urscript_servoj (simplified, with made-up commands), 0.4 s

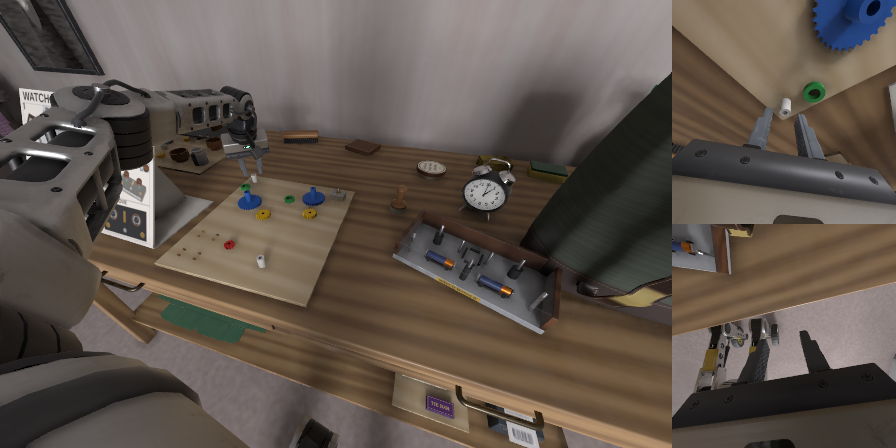R joints 129 73 -109 125 109 -98 42, 329 -291 946, 0 0 -100, 16 -99 0, 44. L joints 98 49 -117 41 -83 67 42, 577 555 826, 20 23 -95, -75 66 0, 32. Torso joints 292. Base. Head 27 41. Camera 115 38 1173, 67 34 -66, 45 -89 0
right: servoj([2.2445, 1.2676, -1.9086, 2.1731, 1.9080, -1.7172, 0.7361])
right: rq_move(154)
left: servoj([1.7095, 0.8552, -2.0361, 0.7194, -1.4465, 1.1663, 0.7274])
left: rq_move(181)
set_torso([0.292])
set_base([0.000, 0.000, 0.0000])
set_head([0.4713, 0.7149])

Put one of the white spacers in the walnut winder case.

right: rq_move(153)
left: servoj([1.6724, 0.8507, -2.0322, 0.7127, -1.4429, 1.1338, 0.7322])
set_base([0.000, 0.000, -0.0001])
set_head([0.4694, 0.7147])
